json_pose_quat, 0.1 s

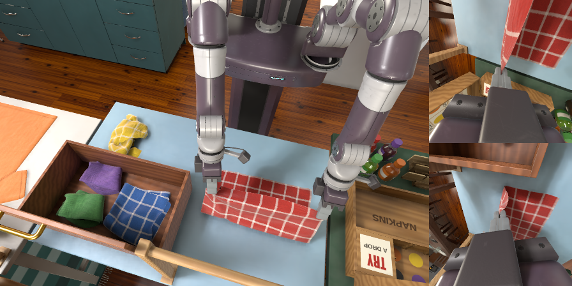R 514 -41 943, 32 11 -94, -90 -27 -34, 2. L 505 274 949, 35 6 -94, -94 1 -35, 2. Base. Camera 810 39 1657, -53 -14 -84, -27 96 1
{"right": {"position": [0.514, -0.041, 0.943], "rotation": [0.142, -0.791, 0.587, -0.098], "gripper": 0.002}, "left": {"position": [0.505, 0.274, 0.949], "rotation": [0.147, -0.696, 0.695, -0.101], "gripper": 0.002}, "base": [0.000, 0.000, 0.000]}

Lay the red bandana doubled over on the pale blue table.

{"right": {"position": [0.497, -0.041, 0.929], "rotation": [0.152, -0.801, 0.569, -0.111], "gripper": 0.000}, "left": {"position": [0.486, 0.274, 0.935], "rotation": [0.159, -0.694, 0.693, -0.111], "gripper": 0.000}}
